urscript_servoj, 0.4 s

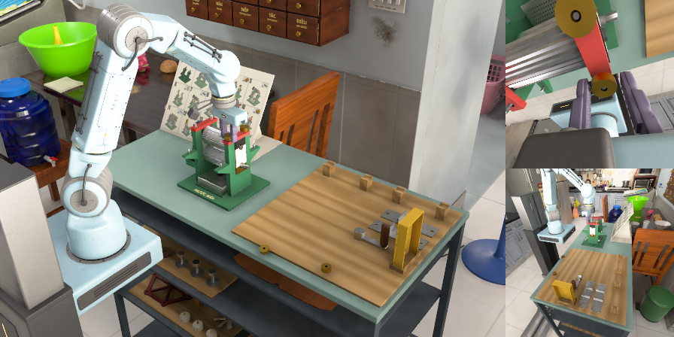R joints 42 16 35 115 -28 61 -10, 460 -97 212, 0 0 -100, -14 -99 0, 32. Torso joints 543. Base. Camera -562 -1096 955, 64 57 -52, 65 -76 -3
servoj([0.7389, 0.2870, 0.6030, 2.0084, -0.4911, 1.0568, -0.1667])
rq_move(142)
set_torso([0.543])
set_base([0.000, 0.000, 0.0000])

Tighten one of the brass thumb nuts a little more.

servoj([0.7365, 0.2867, 0.6017, 2.0085, -0.4911, 1.0568, -0.1605])
rq_move(255)
set_base([0.000, 0.000, 0.0004])
